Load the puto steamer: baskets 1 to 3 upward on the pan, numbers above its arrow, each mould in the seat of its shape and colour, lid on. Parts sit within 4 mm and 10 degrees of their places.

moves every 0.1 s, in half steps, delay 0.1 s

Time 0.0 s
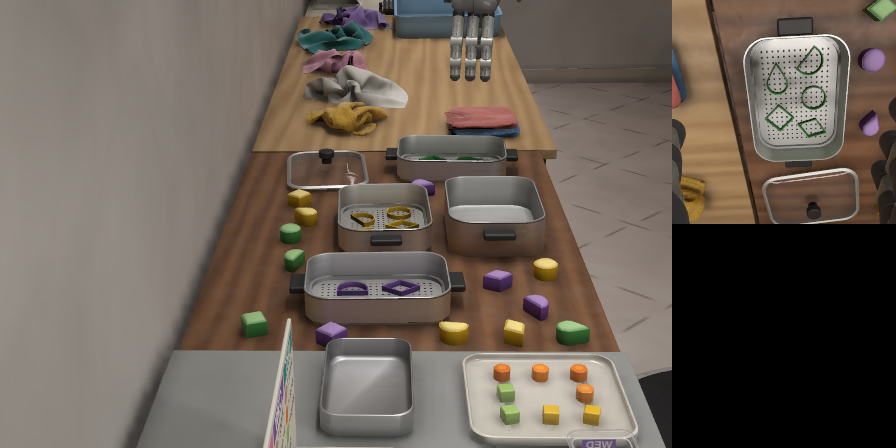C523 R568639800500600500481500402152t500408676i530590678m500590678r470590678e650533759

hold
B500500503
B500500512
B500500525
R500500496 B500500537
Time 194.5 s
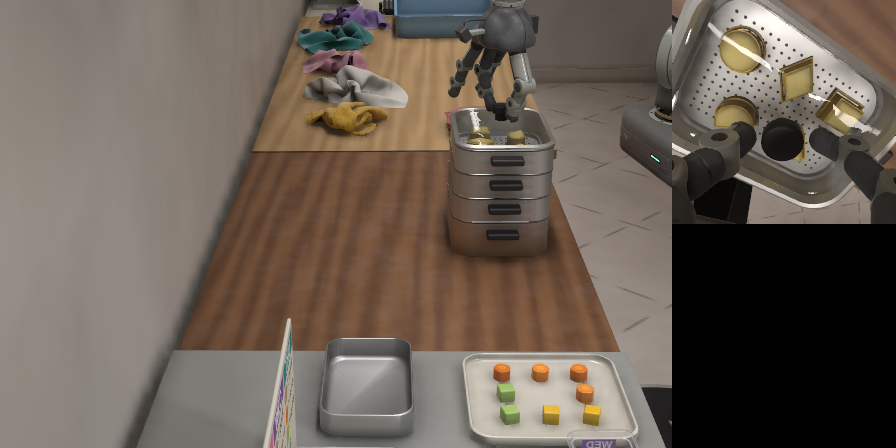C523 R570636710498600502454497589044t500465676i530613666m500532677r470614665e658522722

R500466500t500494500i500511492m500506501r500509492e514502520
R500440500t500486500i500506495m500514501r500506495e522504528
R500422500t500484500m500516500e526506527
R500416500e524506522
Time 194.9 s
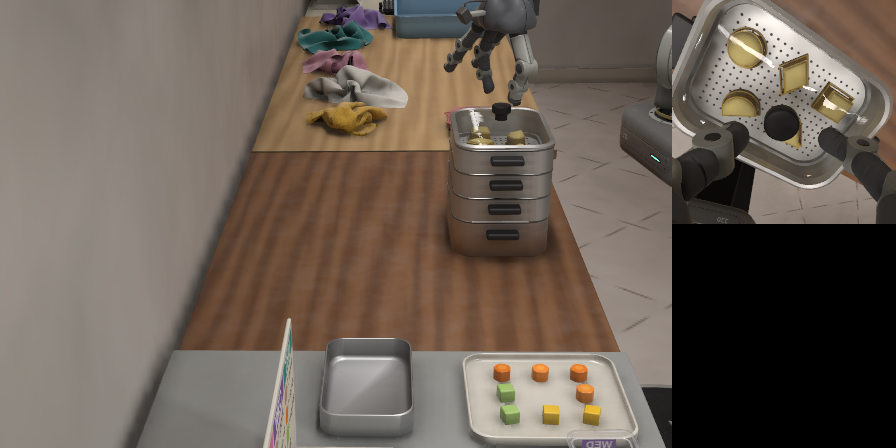C523 R570624710498600502454497589067t500454676i530623658m500544678r470624657e663523727

R500420500i500501499
R500436500500500498500
R500456500m500501500
R500480500
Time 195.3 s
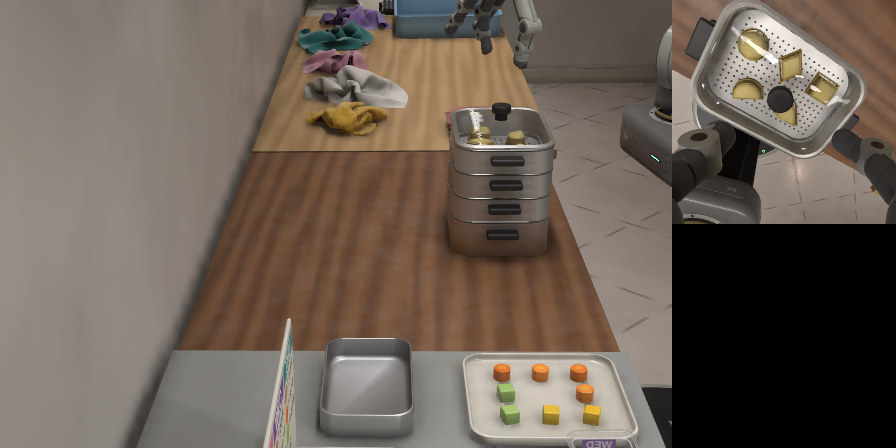C523 R570610710498600502455497589079t500448676i530624657m500550678r470625657e666523730

R500496500
hold
hold
hold
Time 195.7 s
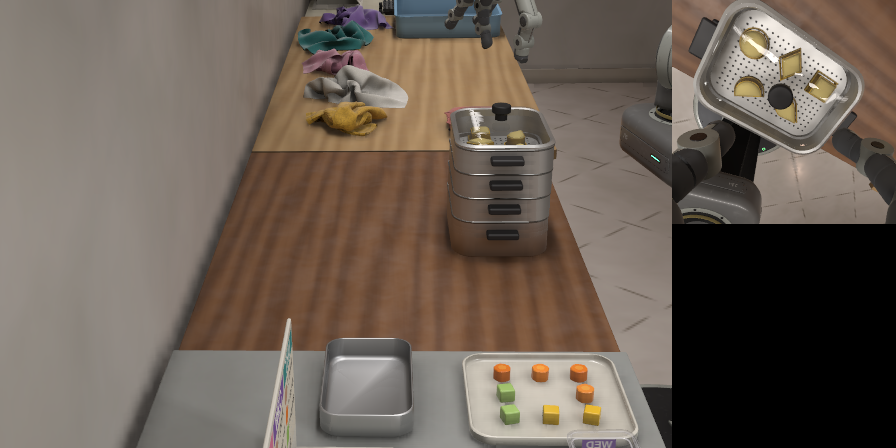C523 R570609710498600502454497589079t500448676i530624657m500550678r470625657e666523729

hold
hold
hold
hold
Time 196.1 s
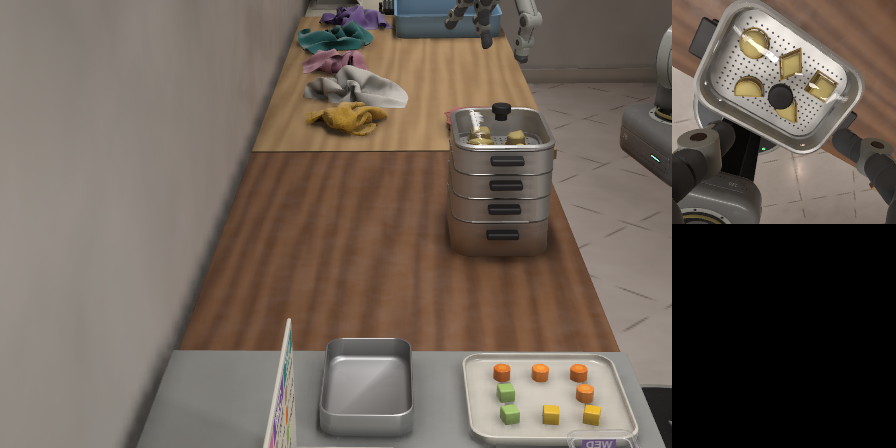C523 R570609710498600502454497589079t500448676i530624657m500550678r470625657e666523729

hold
hold
hold
hold
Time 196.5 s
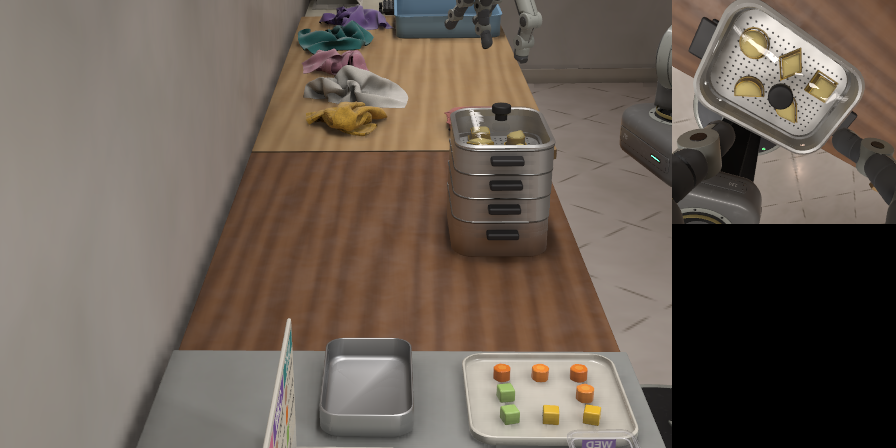C523 R570609710498600502454497589079t500448676i530624657m500550678r470625657e666523729

hold
hold
hold
hold
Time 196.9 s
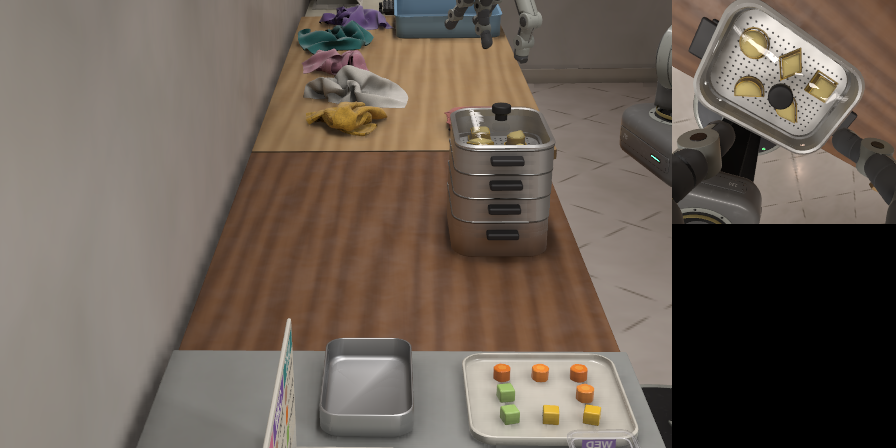C523 R570609710498600502454497589079t500448676i530624657m500550678r470625657e666523729

done
